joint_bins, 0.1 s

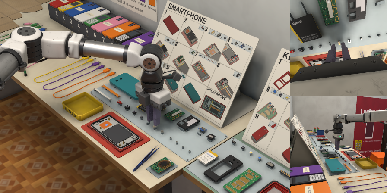R joints -25 91 97 90 89 83 129, 762 -188 38, 0 1 -100, -24 -97 0, 19. Torso joints 627. Camera -232 -897 949, 67 49 -56, 57 -82 -5

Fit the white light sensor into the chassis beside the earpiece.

128 128 128 128 128 128 129 43 128
